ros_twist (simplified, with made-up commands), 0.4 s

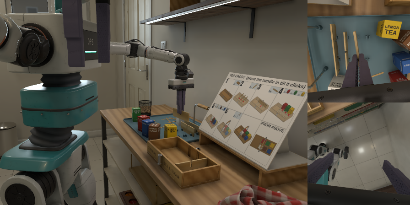R 288 -359 417, 0 0 -100, 0 -100 0, 128. L 456 401 130, 0 0 -100, -80 -60 0, 4. Base. Camera 454 -798 432, -11 97 -21, 99 11 1

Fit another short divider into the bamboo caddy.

right_twist: {linear: {x: 0.000, y: 0.000, z: 0.000}, angular: {x: 0.00, y: 0.00, z: 0.00}}
right_gripper: {position: 0.128}
left_twist: {linear: {x: -0.026, y: -0.146, z: 0.141}, angular: {x: 0.00, y: 0.00, z: 0.68}}
left_gripper: {position: 0.000}
cmd_vel: {linear: {x: 0.000, y: 0.000}, angular: {z: 0.000}}
